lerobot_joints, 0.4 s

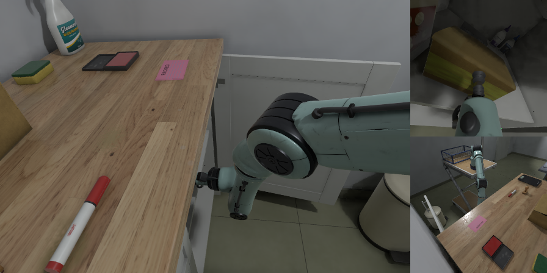R joints 36 113 -10 54 -28 -72 144, 809 -484 597, 98 -12 -19, 7 -65 76, 0. Camera 620 -4 1199, 15 -75 -65, -99 -14 -8
{"j1.pos": 36.5, "j2.pos": 112.9, "j3.pos": -10.2, "j4.pos": 54.0, "j5.pos": -28.2, "j6.pos": -72.2, "j7.pos": 144.2, "grip.pos": 0}

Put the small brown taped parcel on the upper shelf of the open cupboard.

{"j1.pos": 37.7, "j2.pos": 114.0, "j3.pos": -8.4, "j4.pos": 52.1, "j5.pos": -30.2, "j6.pos": -70.5, "j7.pos": 143.3, "grip.pos": 0}
